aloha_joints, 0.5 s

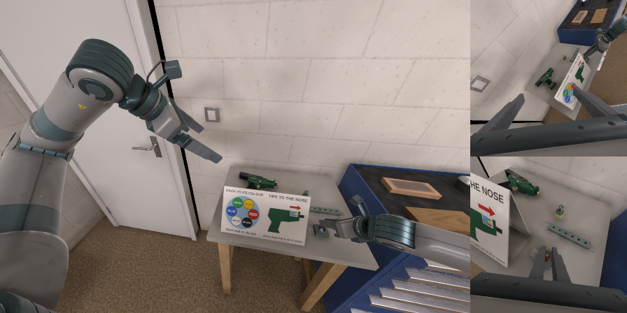R joints 80 57 -102 123 -139 48 56, 618 -211 58, 55 31 -77, 49 -87 0, 15. L joints 91 58 -44 138 -89 94 29, 501 224 419, 60 -32 -73, -67 -70 -25, 128. Torso joints 739. Base. Camera 140 26 634, 80 25 -55, 30 -96 0
[1.581, 1.017, -0.771, 2.404, -1.554, 1.640, 0.514, 1.00, 1.391, 0.995, -1.784, 2.147, -2.432, 0.844, 0.975, 0.12, 0.739, 0.000, 0.000, 0.000]

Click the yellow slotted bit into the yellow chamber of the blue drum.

[1.585, 1.015, -0.770, 2.402, -1.551, 1.642, 0.513, 1.00, 1.599, 0.819, -1.853, 1.974, -1.883, 1.097, 0.799, 0.12, 0.737, 0.000, 0.000, 0.000]
